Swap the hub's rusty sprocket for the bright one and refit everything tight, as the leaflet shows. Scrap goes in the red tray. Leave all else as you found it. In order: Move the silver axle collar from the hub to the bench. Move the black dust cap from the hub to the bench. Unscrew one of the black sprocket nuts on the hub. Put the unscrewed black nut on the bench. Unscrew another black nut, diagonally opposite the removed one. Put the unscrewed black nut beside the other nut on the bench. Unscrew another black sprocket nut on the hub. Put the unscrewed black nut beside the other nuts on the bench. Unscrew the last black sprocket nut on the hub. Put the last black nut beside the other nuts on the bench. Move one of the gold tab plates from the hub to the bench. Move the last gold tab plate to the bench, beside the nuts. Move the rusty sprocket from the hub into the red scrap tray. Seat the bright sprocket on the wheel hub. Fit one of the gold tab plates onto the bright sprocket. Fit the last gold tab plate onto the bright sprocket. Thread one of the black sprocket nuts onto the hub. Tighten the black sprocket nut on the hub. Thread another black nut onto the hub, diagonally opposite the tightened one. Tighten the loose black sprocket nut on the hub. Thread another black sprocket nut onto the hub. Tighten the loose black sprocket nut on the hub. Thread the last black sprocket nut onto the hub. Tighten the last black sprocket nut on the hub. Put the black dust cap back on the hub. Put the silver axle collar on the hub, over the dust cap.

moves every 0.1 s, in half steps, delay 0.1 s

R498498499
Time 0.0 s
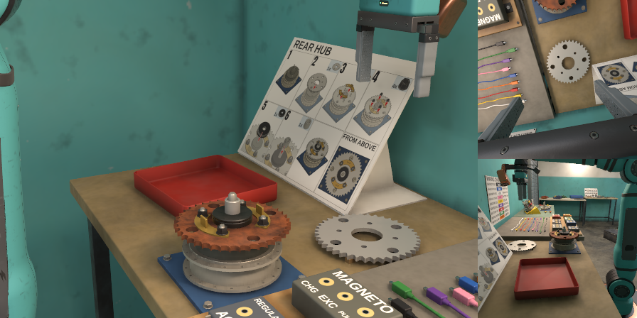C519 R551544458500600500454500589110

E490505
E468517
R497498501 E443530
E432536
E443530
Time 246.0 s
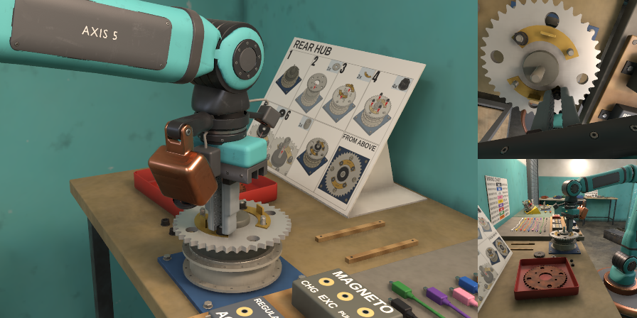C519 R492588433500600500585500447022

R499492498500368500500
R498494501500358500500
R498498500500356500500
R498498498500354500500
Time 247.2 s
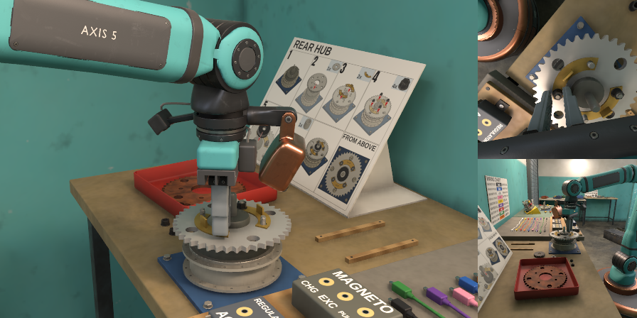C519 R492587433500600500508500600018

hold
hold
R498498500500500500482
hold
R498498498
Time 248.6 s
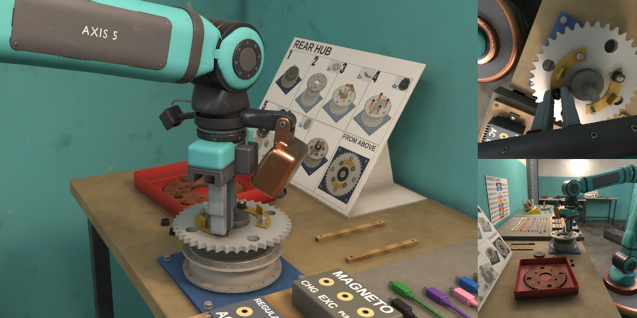C519 R492587433500600500541500591012

R499498498500548500500
R499498498500548500500
R499498498500548500500
R499498498500548500500
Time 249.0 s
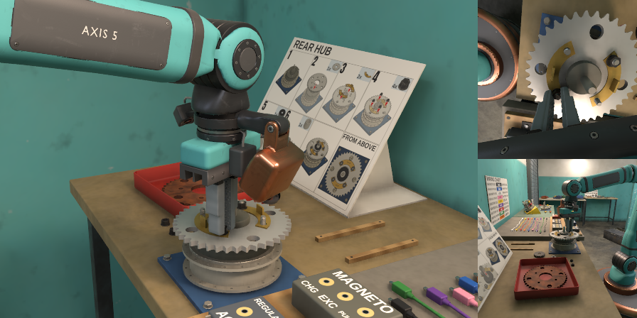C519 R492587433500600500564500577012

R499498499500548500500
R499498499500548500500
R498498499500548500500
R498498499500548500500
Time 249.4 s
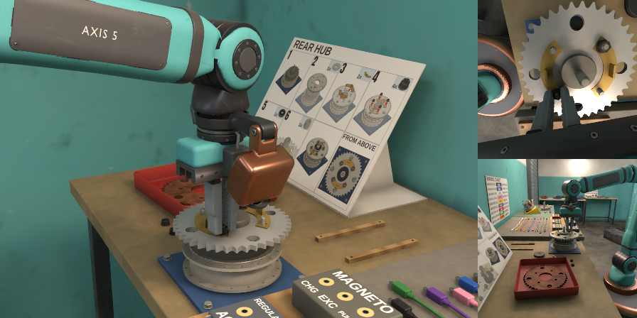C519 R492587433500600500585500553012

R498498499500548500500
R498498499500548500500
R499498497500548500500
R499498497500548500500
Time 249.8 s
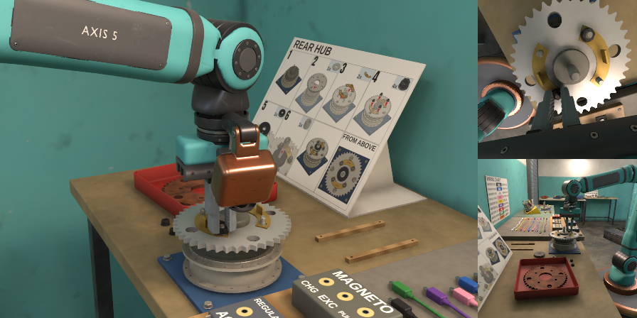C519 R492587433500600500596500528012

R499498498500548500500
R498498498500548500500
R498498498500548500500
R498498498500548500500
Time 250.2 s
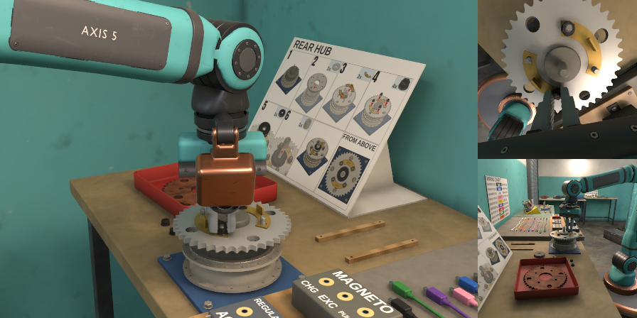C519 R492587433500600500600500500012

R498496498500548500500
R498496498500548500500
R498496498500544500500
R498496498500534500500
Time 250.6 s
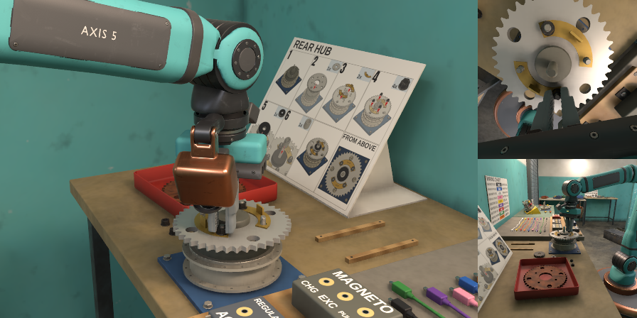C519 R492588433500600500596500473012

R499498498500488500500
hold
hold
hold
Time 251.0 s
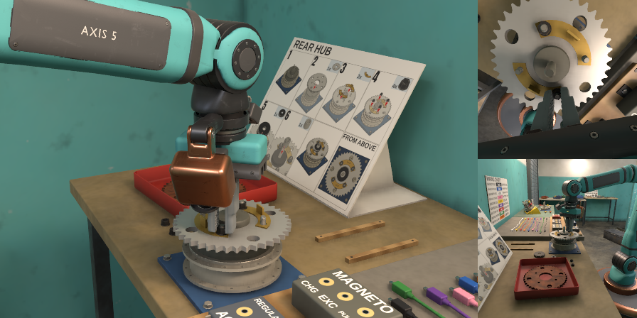C519 R492587433500600500597500477012

hold
R498498498500526500500
R498498498500550500510
R498498499500550500507
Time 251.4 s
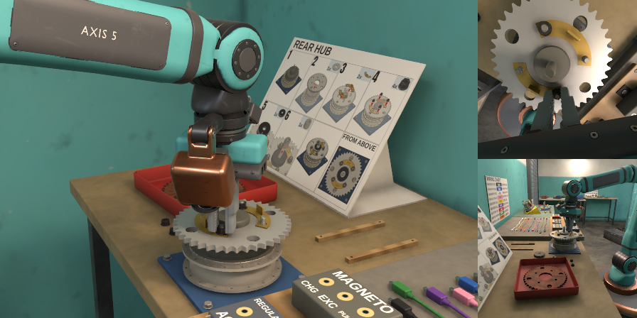C519 R492588433500600500595500468015

R499498498500532500500
hold
R500494500500502500500
R497480499500494500500
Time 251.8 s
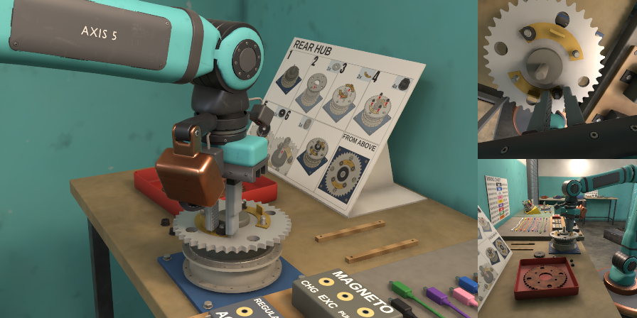C519 R492587433500600500589500455019

R496460502500482500500
R488438517500446500500
R477426541500406500500
R462440579500376500500
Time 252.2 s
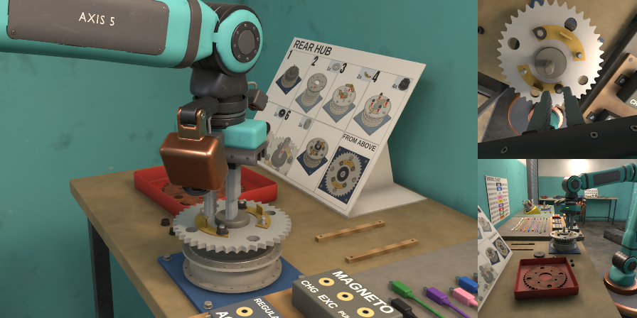C519 R490579435500600500598500478019

R447464610500362500500
R436488630500358500500
R432500636502358500500
R435514627502358501500
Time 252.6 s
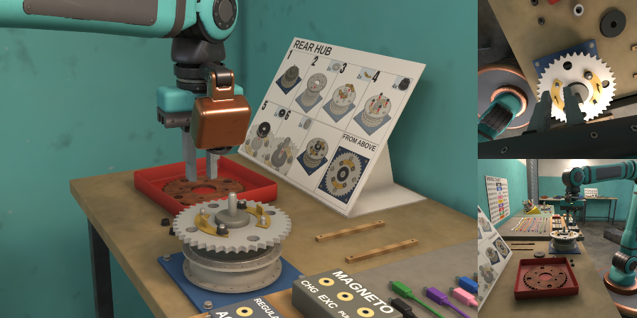C519 R481575455500600499584500555019

R441530615502358501500
R452552596501358501500
R460572578501358502500
R472596554503360501500
